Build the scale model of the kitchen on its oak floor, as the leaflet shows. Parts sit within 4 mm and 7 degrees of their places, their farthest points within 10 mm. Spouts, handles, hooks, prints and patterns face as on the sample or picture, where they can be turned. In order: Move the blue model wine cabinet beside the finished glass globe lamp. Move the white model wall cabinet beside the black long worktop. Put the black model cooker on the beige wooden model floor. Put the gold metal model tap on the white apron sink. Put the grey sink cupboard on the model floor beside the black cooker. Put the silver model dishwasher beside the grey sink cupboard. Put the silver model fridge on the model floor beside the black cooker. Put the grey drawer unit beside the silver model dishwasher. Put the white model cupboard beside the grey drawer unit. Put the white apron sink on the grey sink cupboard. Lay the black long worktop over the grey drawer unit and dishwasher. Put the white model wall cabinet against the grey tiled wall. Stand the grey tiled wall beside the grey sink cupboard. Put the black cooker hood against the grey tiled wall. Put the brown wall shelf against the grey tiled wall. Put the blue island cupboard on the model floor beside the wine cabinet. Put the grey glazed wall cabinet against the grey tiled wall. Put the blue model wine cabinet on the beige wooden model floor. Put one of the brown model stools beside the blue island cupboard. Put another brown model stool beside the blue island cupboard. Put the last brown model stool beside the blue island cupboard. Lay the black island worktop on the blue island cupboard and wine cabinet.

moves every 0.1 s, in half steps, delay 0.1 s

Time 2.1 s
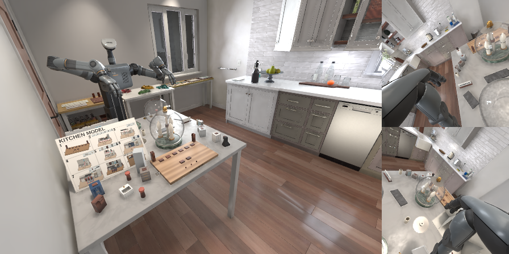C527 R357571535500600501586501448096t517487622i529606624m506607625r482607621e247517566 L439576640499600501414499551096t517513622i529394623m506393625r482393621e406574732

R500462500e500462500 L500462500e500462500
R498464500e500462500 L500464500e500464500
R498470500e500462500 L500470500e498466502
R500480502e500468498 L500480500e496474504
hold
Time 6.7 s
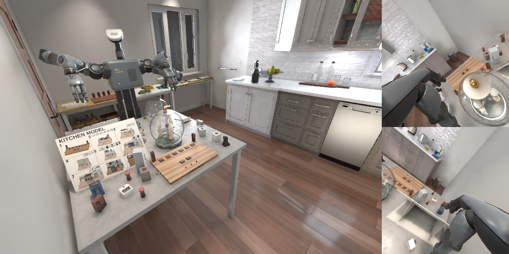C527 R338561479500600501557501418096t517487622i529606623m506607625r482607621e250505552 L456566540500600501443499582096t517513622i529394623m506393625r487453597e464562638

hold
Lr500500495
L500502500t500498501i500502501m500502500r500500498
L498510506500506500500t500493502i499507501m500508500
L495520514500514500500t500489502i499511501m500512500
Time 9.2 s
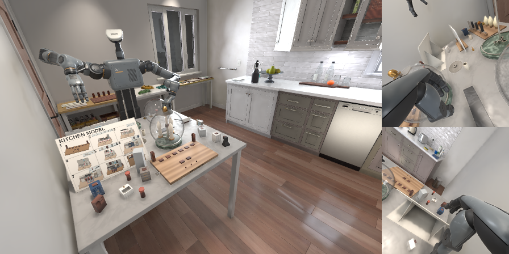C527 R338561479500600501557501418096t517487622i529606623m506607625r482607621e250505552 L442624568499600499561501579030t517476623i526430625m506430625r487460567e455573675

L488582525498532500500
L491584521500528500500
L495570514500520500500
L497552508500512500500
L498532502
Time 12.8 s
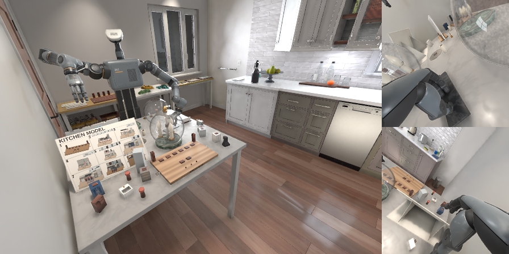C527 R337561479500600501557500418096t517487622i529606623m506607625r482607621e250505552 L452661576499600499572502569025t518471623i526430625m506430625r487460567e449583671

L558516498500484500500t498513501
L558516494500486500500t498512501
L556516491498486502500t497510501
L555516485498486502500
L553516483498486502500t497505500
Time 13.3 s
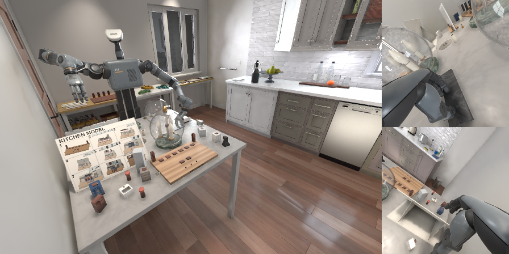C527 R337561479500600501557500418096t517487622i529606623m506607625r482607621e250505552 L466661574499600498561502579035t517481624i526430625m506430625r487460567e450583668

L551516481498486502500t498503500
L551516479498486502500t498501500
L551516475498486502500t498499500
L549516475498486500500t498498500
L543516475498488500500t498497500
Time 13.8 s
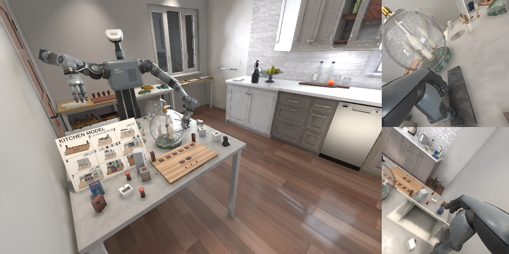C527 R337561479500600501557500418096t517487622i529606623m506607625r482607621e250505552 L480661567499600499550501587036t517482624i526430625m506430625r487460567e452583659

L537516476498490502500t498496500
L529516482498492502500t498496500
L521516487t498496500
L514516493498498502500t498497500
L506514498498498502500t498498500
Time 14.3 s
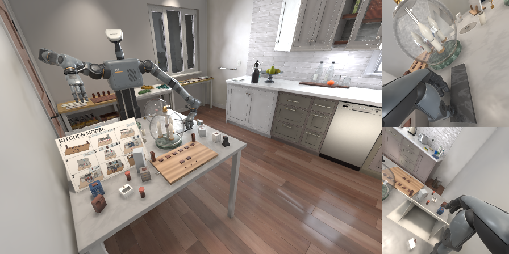C527 R337561479500600501557500418096t517487622i529606623m506607625r482607621e250505552 L487661562500600499544501590031t516477624i526430625m506430625r487460567e453583650

L502508500t498498500
L502496500t499498500
L502474500
L500448498t501500500
L500434500t501501500
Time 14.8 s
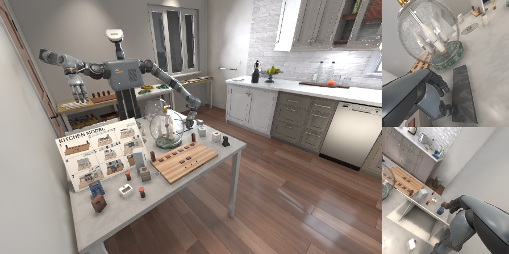C527 R338561478500600501557501418096t517487622i529606623m506607625r482607621e250505552 L488657561499600499543502590029t515475624i526430625m506430625r487460567e453582651

L498434502t501501500
L498458502t501501500e511482515
Le506490506
hold
L502502498
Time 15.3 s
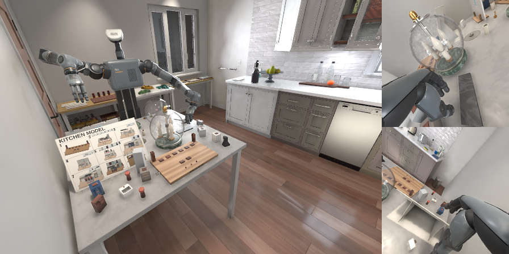C527 R337561479500600501557501418096t517487622i529606623m506607625r482607621e250505552 L487646562499600498543502590030t517476624i526430625m506430625r487460567e456578656

hold
hold
L492500502500506500500
L486504505500512500500
L480506505500520500500
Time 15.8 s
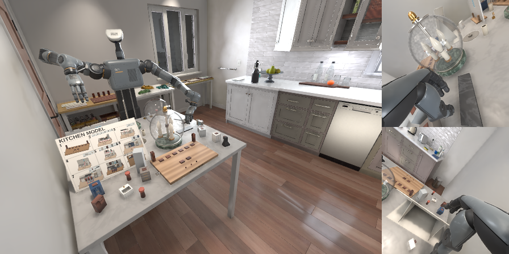C527 R337561479500600501557501418096t517487622i529606623m506607625r482607621e250505552 L487646562499600498546502589030t517476624i526430625m506430625r487460567e456578656

L474508508500524500500
L472508508500524500500
L472510508500524500500
L472508508500524500500
L472510508500524500500
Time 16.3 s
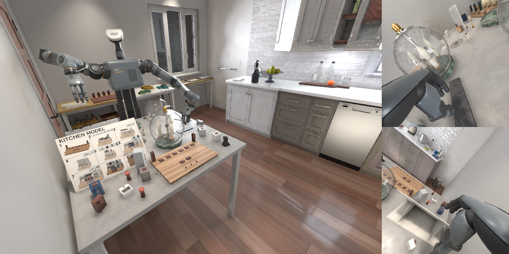C527 R338561479500600501557501418096t517487622i529606623m506607625r482607621e250505552 L480649564499600498564502577030t517476624i526430625m506430625r487460567e456579655

L472512508500526500500
L472512508500526500500
L472512508500524500500
L472514508502524500500
L472518508502524500500
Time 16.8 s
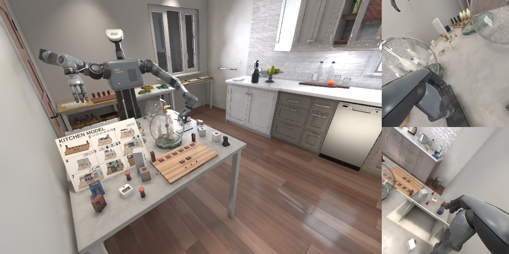C527 R338561479500600501557501418096t517487622i529606623m506607625r482607621e250505552 L472652566498600498580502559030t517476624i526430625m506430625r487460567e455580654

L472522508500524500500
L474532508500522500500
L478542507500520500500
L488540503500512500500
L496534502
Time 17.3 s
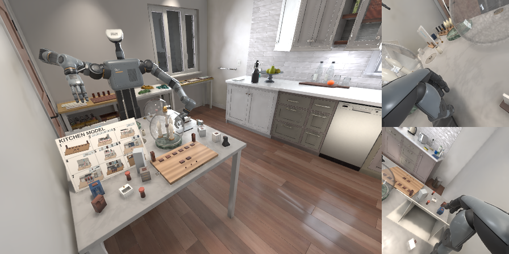C527 R338561479500600501557501418096t517487622i529606623m506607625r482607621e250505552 L465660568498600499591502541030t517476624i526430625m506430625r487460567e453582650

L500522500
L500510500
L498510502
L500510502
hold
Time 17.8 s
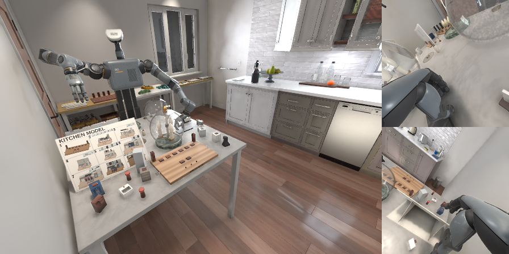C527 R337561479500600501557500418096t517487622i529606623m506607625r482607621e250505552 L465663568499600499591502541030t517477624i526430625m506430625r487460567e452584648

hold
L504504498
L506498494
L509498487500496502500t499501500
L511498485500494502500
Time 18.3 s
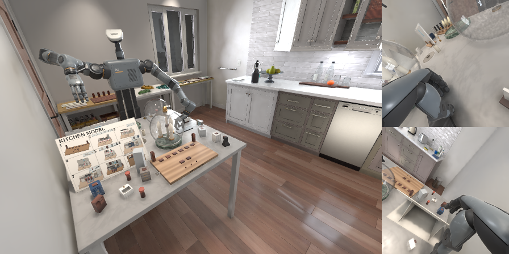C527 R337561479500600501557501418096t517487622i529606623m506607625r482607621e250505552 L466663567498600499591502541030t517476624i526430625m506430625r487460567e452584647

L507498486498492500500
L505498488498490500500
L507498490500488500500
L507500490500488500500
L507500490500490500500
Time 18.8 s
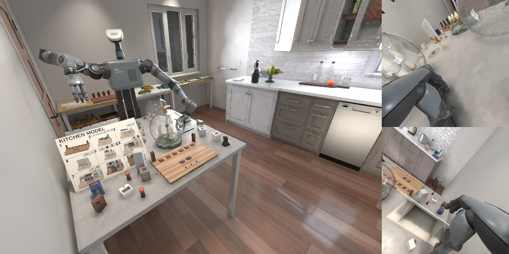C527 R337561479500600501557501418096t517487622i529606623m506607625r482607621e250505552 L468663564498600499587502549030t517477624i526430625m506430625r487460567e452584644

L507500490500490500500
L507500488500490500500
L505500490500490500500
L505500490500490500500
L505500490500490500500
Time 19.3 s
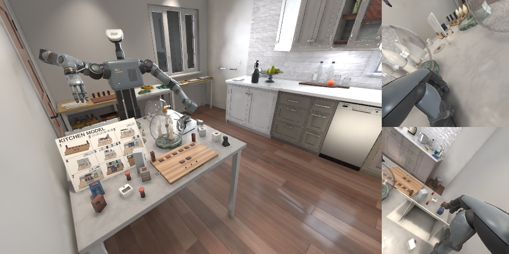C527 R338561479500600501557501418096t517487622i529606623m506607625r482607621e250505552 L470663560498600499582502558030t517477624i526430625m506430625r487460567e452584643

L507500488500488500500
L507500488500488500500
L507500490500490500500
L507500490500490498500
L507500490500490500500
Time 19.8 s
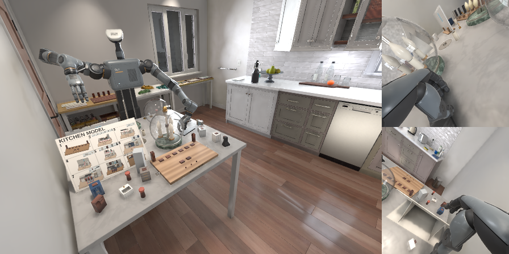C527 R338561479500600501557501418096t517487622i529606623m506607625r482607621e250505552 L472663557498600499575502566030t517477624i526430625m506430625r487460567e451584642

L507500490498490500500
L507498488498490500500
L507500488500490500500
L507500490500490500500
L507500490500490500500
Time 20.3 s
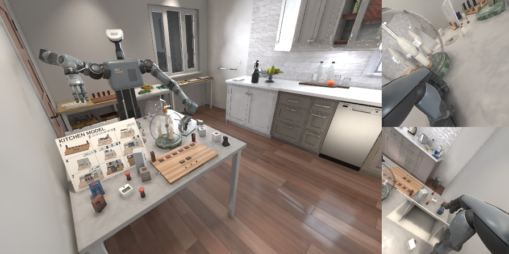C527 R338561479500600501557501418096t517487622i529606623m506607625r482607621e250505552 L474663554498600498568502573030t517477624i526430625m506430625r487460567e451584640

L509500489500488500500
L509498489500490500500e504494498
L505498492500492498500
L506500494500494498500
L502502496500496500500
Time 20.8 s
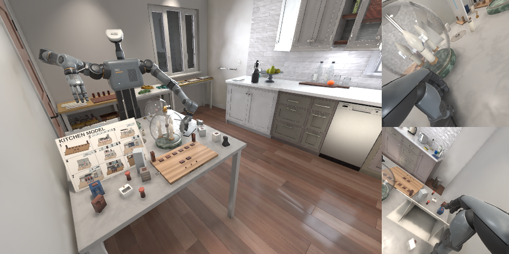C527 R338561479500600501557501418096t517487622i529606623m506607625r482607621e250505552 L476663551499600498561502579030t517477624i526430625m506430625r487460567e451584639

L500498498
L496492502
L492482504
L488464505
L490446505
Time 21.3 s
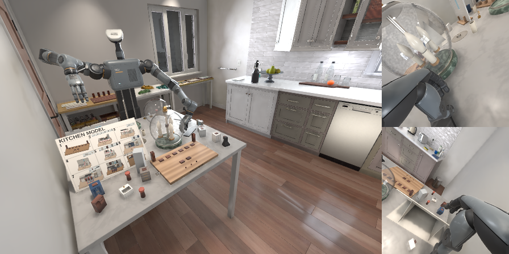C527 R338561479500600501557501418096t517487622i529606623m506607625r482607621e250505552 L475660551499600498561502580030t517477624i526430625m506430625r487460567e452584641

L494436504
L498438502
L500460500
hold
hold
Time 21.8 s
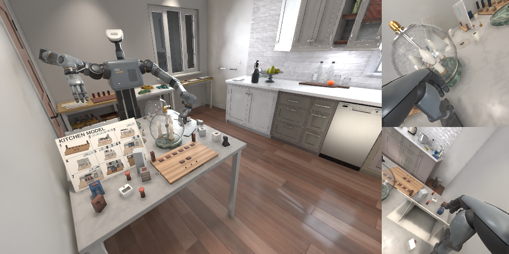C527 R338561479500600501557501418096t517487622i529606623m506607625r482607621e250505552 L474647552499600498560502580030t516477624i526430625m506431625r487460567e455580648

Lm500498500
hold
Rr500499500
Rr502480501
Rr504449488 Lm500497500
Rr505438458
Rr503459448
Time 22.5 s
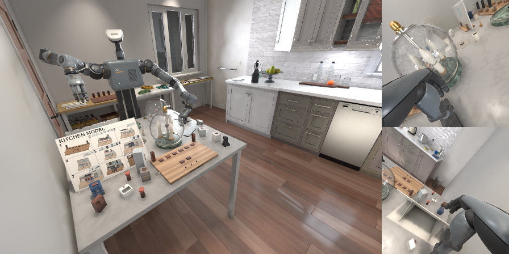C527 R338561479500600501557501418096t517487622i529606623m506607625r485567616e250505552 L474647552499600498560502580030t516477624i526430625m506431624r487460567e455580648

Rr500486461
Lm500497500
Rr500500495
hold
Re504492502
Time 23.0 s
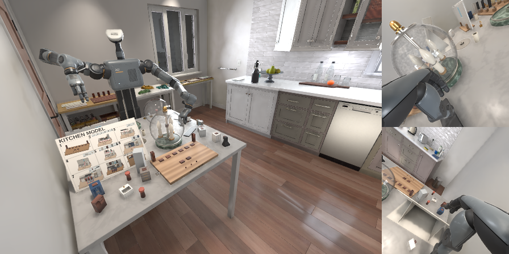C527 R338561479500600501557501418096t517487622i529606623m506607625r487540567e250505552 L474647552499600498560502580030t516477624i526430625m506431624r487460567e455580648

Re506482506 Lm500496501
Re511476509
Re513472511
Re517468513
Re521462515
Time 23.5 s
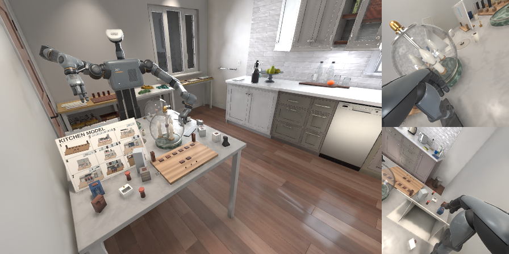C527 R338561479500600501557501417096t517487622i529606623m506607625r487540567e252500554 L475647552499600498560502580030t516477624i526430625m506430625r487460567e455580648

Re527458516
Re525462514 L496498496
R500502500
Lm500497500
hold
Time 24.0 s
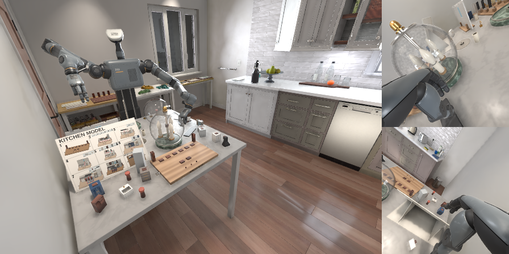C527 R338561479500600501556501417096t517487622i529606623m506607625r487540567e258491557 L474647552498600498560502580030t516477624i526430625m506430625r487460567e455580648

hold
Rt500505501i500496501m500495500
Rt500510502i499490501m500489500
Rt500514502i499489501m500488500
Rt500512501i499488500m500488500
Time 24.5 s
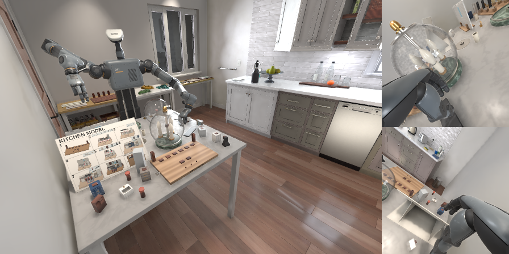C527 R338561479500600501556501417089t517493623i528598625m506599625r487540567e258491557 L474647552499600498560502580030t517477624i526430625m506430624r487460567e455580648

R498500498t500507500i500496500m500495500
Ri500496500m500495500
Rt500498499i500499500m500499500
Rt500503501i499493500m500493500r500500499
Rt500501500i500499500m500498500r500499500
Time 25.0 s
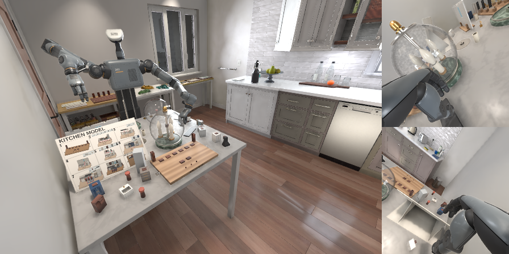C527 R338561479500600501556500417071t517502624i527590625m506590625r487540567e258491557 L474647552499600498560502580030t517477624i526430625m506430624r487460567e455580648

Ri500499500r500500501
Rr500500501
hold
Rt500511500i500494500m500494499r500500498
Rt500500499i500501500m500501500r500500499
R497500490502496500500t500500499i500502500m500502500 L498490498
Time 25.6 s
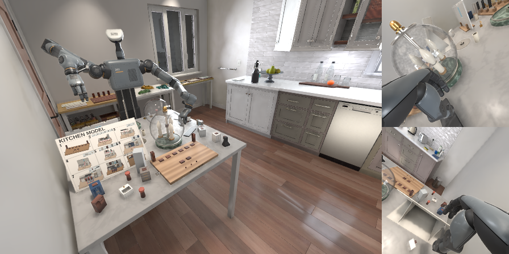C527 R338561479500600501556501417060t517509624i527585625m506585624r487540566e258491557 L474647552499600498560502580030t516477624i526430625m506430624r487460567e455580648

R496502472502492502500t500496500r500500501 L500472500
R492508460504488502500t500499500m500501500 L500456500
R481516457508486499500 L498450500
R475518459508486498500 L498450500
R470522466506488500500 L494454504
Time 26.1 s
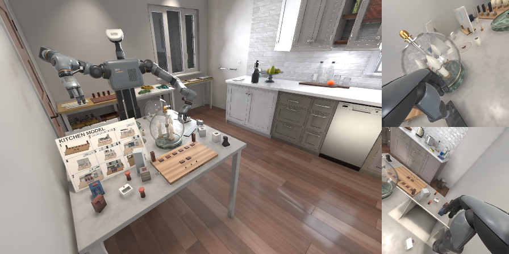C527 R335563471499600505564504423066t517506623i527588625m506588624r487540567e254502549 L475638552499600498560502580031t517477624i526430625m506428625r487460567e457578650

R465524484506488500500 L489462515m500500501
R460522499506488498500 L482472527m500502500
R458516505506490498500 L480474533m500503500
R451520515504490498500 L473480542e503484550
R434532530504492500500 L457488557502500500500
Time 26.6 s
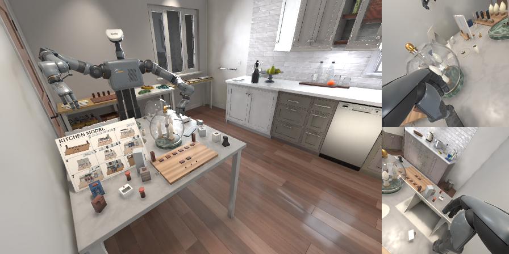C527 R326569468500599511572507431066t517506623i527588625m506588624r487540567e254504548 L471629557499600498560502580031t517477624i526430625m506429625r487460567e458575658

R419536543500494500500 L448496563
R417538555498496500500 L450504563502502500500
R424542561496498502500e488476559 L461510553
R430548559494500504500e480494557 L476520536
R431554554492502506500e483496553 L487520519502500500500
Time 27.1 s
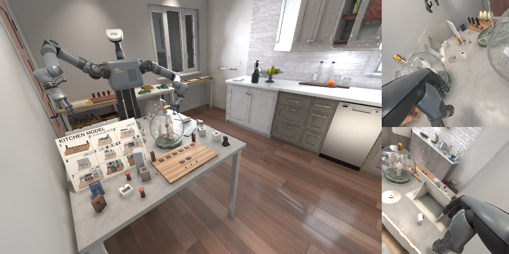C527 R304580481500600509575506434066t517506623i527588625m506588624r487540567e254492563 L458629574499600499561501580030t516477624i526430625m506430625r487460567e456571676

R433560550493504508500 L494510504
R435562548491504509500
R437566546491506509500
R441570544489508509500
R442576540489508509500
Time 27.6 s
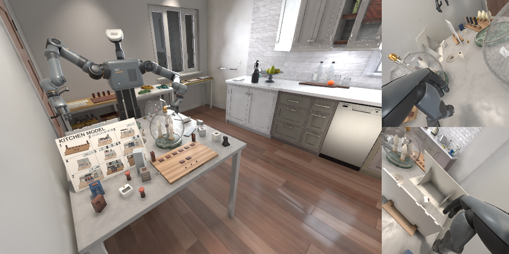C527 R286597494493600499572504430066t517506623i527588625m506588624r487540567e252489574 L457631575500600500561500580030t516477624i526430625m506430625r487460567e455571678

R446582531489508509500
R453588523488508507500
R461590518488508507500e506524434
R469588512490508507500e498538434
R476578507492508504500
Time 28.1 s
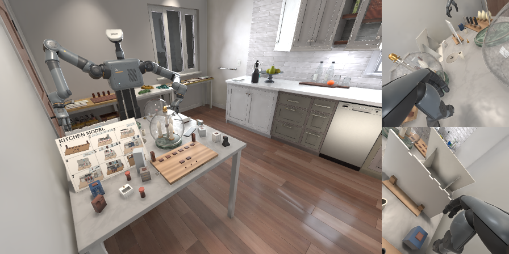C527 R273620501486598489566501425066t517506623i527588625m506588624r487540567e254492564 L457631575500600500561500580030t516477624i526430625m506430625r487460567e455571678

R486560505
R494542504
R498520502
R500506500
hold
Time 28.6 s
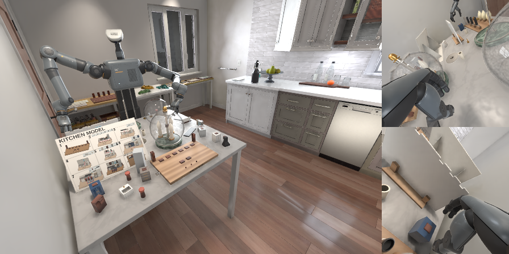C527 R270632502485598487564500423066t517506623i527588625m506588624r487540567e251501554 L457631575500600500561500580030t516477624i526430625m506430625r487460567e455571678

hold
hold
R510516507500500502500
R521536513498502502500
R514554507
R502564498
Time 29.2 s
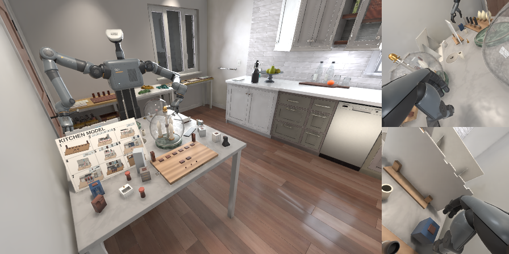C527 R272636504484598487563500423066t517506623i527588625m506588624r487540567e251505552 L457631575500600500561500580030t516477624i526430625m506430625r487460567e455571678

R494564494
R490556493
R492542495
R496528496
R498516498
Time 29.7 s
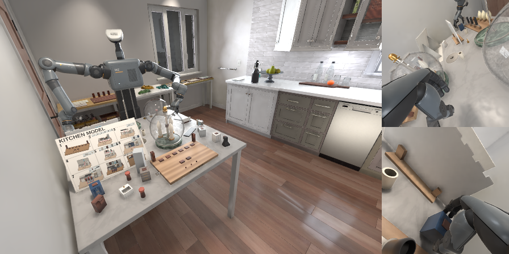C527 R271652502484598487563500422066t517506623i527588625m506588624r487540567e247519547 L457631575500600500561500580030t516477624i526430625m506430625r487460567e455571678

R500508500
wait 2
R500500500
hold
R500500500t500504500i500498500m500497500
R498500498500496500500t500506500i500496500m500495500
